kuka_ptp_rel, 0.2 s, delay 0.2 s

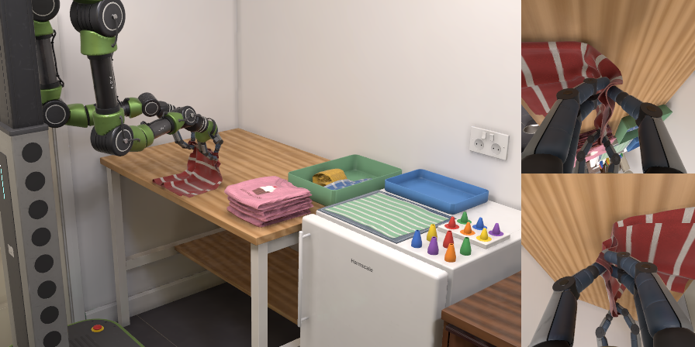R joints -20 -2 97 -19 -33 -145, 579 -56 126, 38 20 -90, -92 4 -38, 0, tips 0 -8 145, 12 3 147, -12 3 147. L joints -13 -4 99 -9 -31 -157, 580 100 126, 39 -20 -90, 92 5 39, 0, tips 0 6 144, 12 -6 147, -12 -5 147. Torso joints 746. Base. Camera -856 -2229 956, 57 75 -33, 80 -61 0

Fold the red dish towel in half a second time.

R: PTP_REL {A1 -2.48, A2 -3.44, A3 -0.82, A4 -18.11, A5 2.20, A6 18.32}
L: PTP_REL {A1 -1.59, A2 -3.69, A3 -0.57, A4 -18.22, A5 4.62, A6 18.52}
